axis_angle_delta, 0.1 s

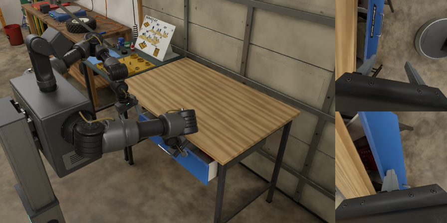R 612 -125 120, 52 -1 -85, -85 1 -52, 0. L 465 147 283, 21 -7 -98, -98 1 -21, 79. Base. Camera -201 -1025 1226, 51 65 -56, 78 -63 -3

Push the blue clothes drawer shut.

right position: 1.0 0.0 0.1; rotation: -0.24 -0.97 0.00 1.1
left position: 0.0 0.0 0.0
base: 0.0 0.0 0.0
